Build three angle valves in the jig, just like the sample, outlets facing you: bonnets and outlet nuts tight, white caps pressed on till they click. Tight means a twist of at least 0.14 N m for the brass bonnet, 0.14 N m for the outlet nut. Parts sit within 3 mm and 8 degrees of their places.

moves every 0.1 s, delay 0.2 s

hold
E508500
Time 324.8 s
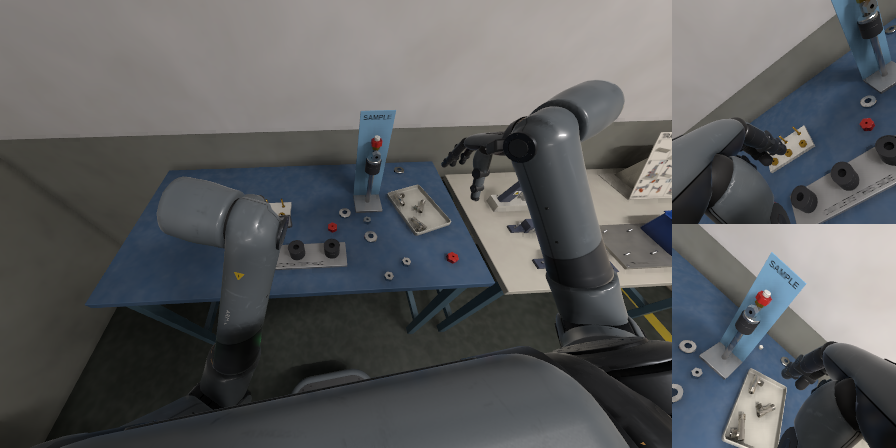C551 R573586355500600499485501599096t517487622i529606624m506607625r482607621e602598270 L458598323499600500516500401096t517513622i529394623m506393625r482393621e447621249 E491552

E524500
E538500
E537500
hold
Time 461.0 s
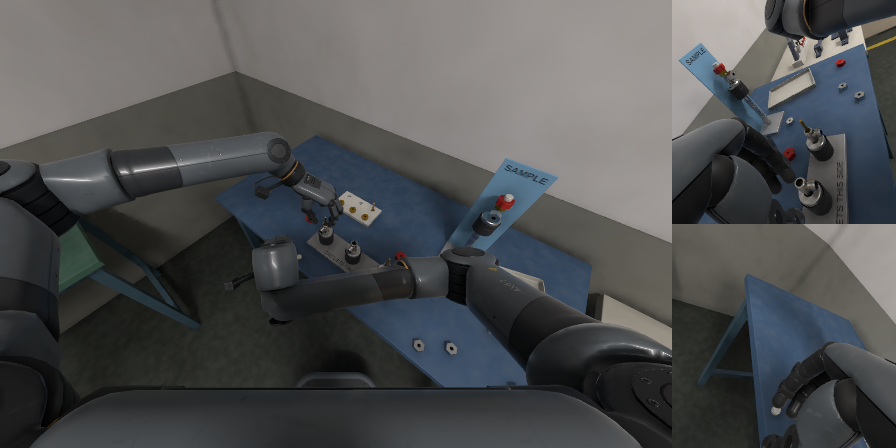C551 R462635325502600501475500597026t517524623i525567625m506567625r487540567e558596298 L485616349505600495400505506024t517474623i525433625m506433625r487460567e395550299 E500552

R520485518500505500500r500500501 L444498505500470503500e474477460
R527481526500508500500 L443498502500470502500
R533481532500510500500 L443498501500470502500
R538485538500511500500e523490502 L442499499500470502500
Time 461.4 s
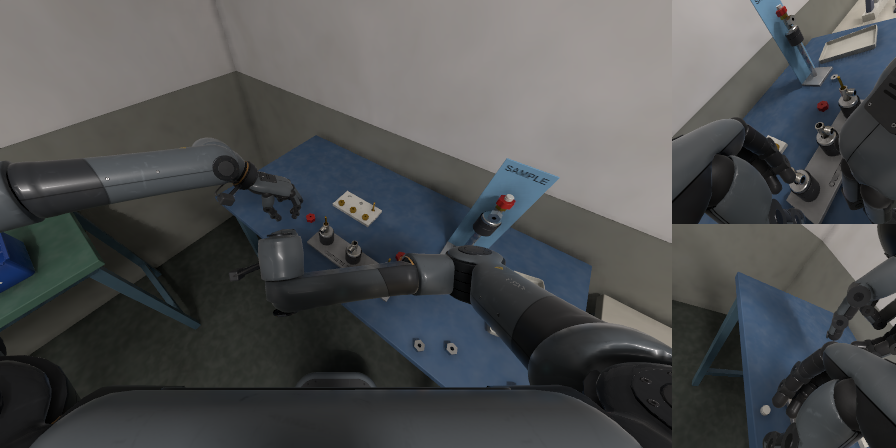C551 R467631329502600501480500598024t517527623i525567625m506567624r487540566e562595298 L460615353503600496408502460024t517474623i525433625m506433625r487460567e381541282 E500552

R541490541500512500500e524489501 L442499499500470502500
R542493542500512500500 L442500498500470502500
R543496543500512499500 L443501497501470502500
R544498543501513499500 L443501496501470502500
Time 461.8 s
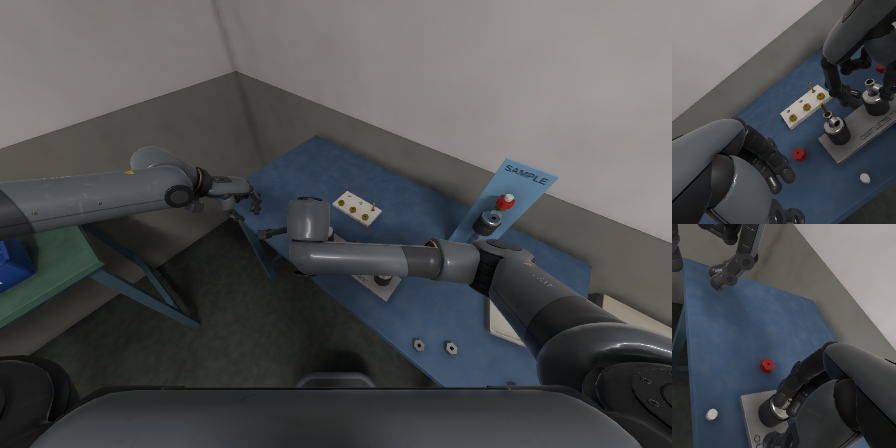C551 R483624345501600500496500600024t517527623i525567625m506567624r487540567e572591299 L434614353502600498436500423024t517474623i525433625m506433625r487460567e374534264 E500552

R543499542501513500500 L447502494501472501500
R542500542500513500500e513491500 L454505491501475501500
R542502542500512500500e510490502 L465507490500480501500
R543504543501512500500e507492502 L475507491500486501500
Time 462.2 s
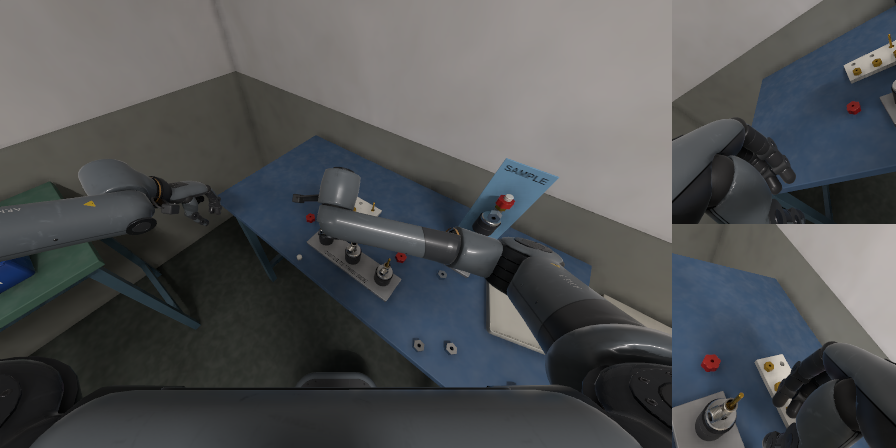C551 R502623363501600500515500599024t517527623i525567625m506567624r487540567e579588298 L410615351501600500475500403024t517474623i525433625m506433625r487460567e372530251 E500552

R543508542501513500500e504494502 L485505494501491501500
R542512542501512500500e500495503
R539519539501511500500e496497504
R535529535501510500500
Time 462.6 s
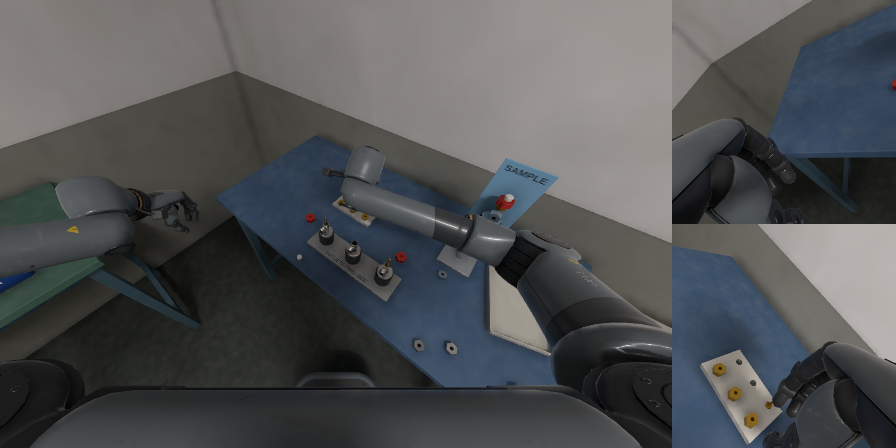C551 R522624382501600500534500594024t517527623i525567625m506567624r487540567e582585299 L398617347500600501498501400024t517474623i525433625m506433625r487460567e372528246 E500552

R529535529501509500500 L500500500
R523534523501507500500
R515530515501505500500
R507525507
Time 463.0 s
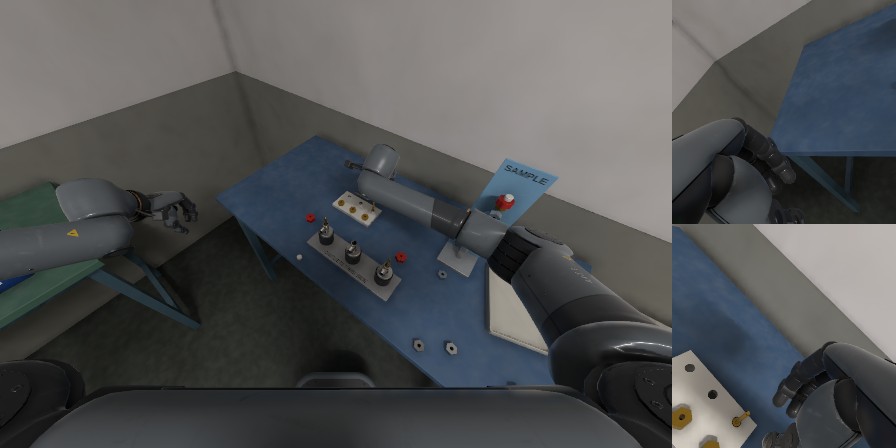C551 R538635397501600500548500588025t517527623i525567625m506567624r487540567e579585300 L397618347499600501499501400024t517474623i525433625m506433625r487460567e372528246 E500552

R502517502
hold
hold
hold
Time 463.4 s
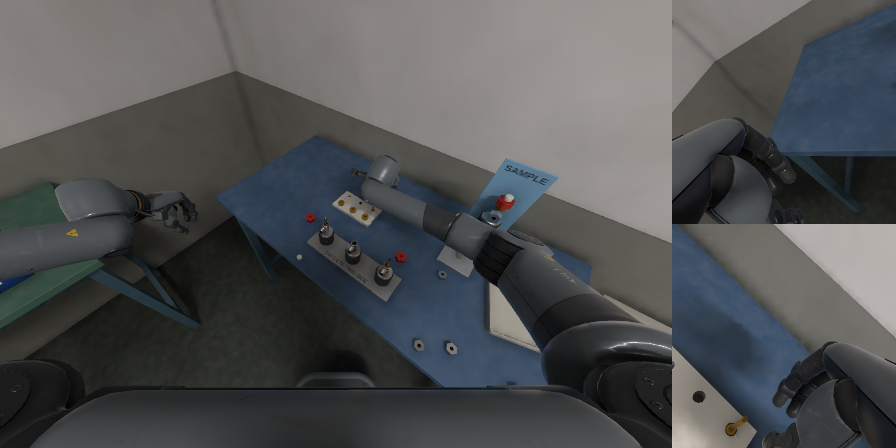C551 R543646401501600500552500585025t517527623i525567625m506567624r487540567e574587301 L397618347499600501499501400024t517474623i525433625m506433625r487460567e372528246 E500552

hold
hold
hold
R499500500
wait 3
R496506504
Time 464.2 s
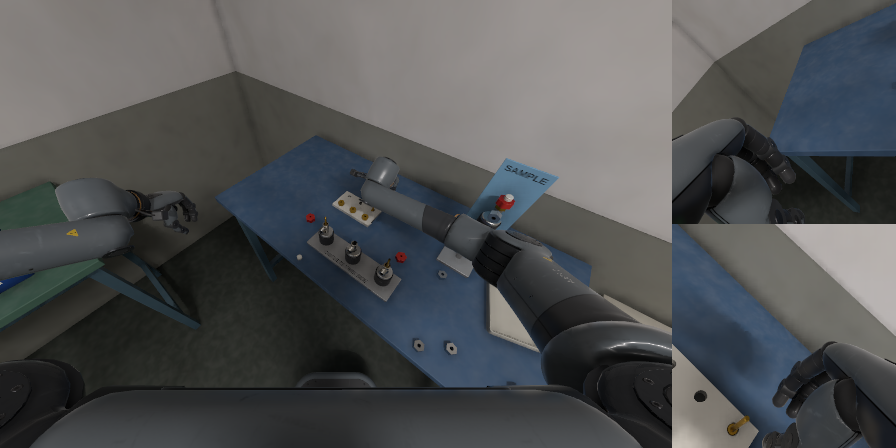C551 R542646401501600501552499585025t517527623i525567625m506567624r487540567e574587301 L397618347499600501499501400024t517474623i525433625m506433625r487460567e372528246 E500552

R492513507
R490520508499500499500
R491523508
R494521505
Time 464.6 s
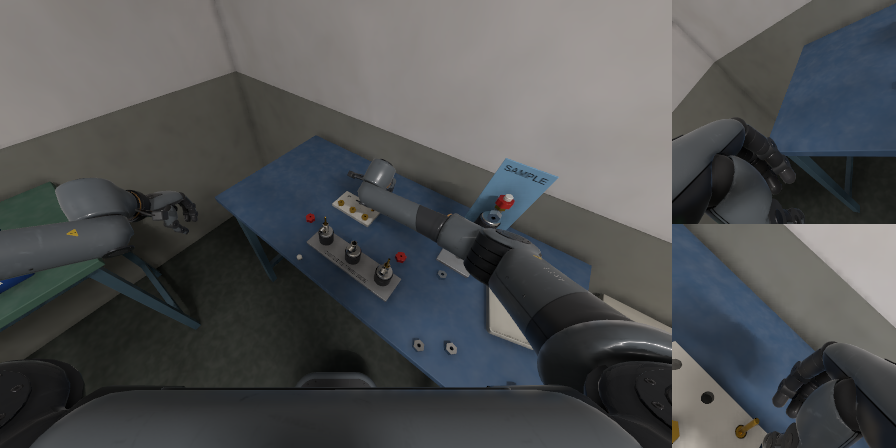C551 R540650404501600500552499585025t517527623i525567625m506567624r487540567e570588302 L397617347499600501499501400024t517474623i525433625m506433625r487460567e372528246 E500552

R498515503
R500508501
hold
hold
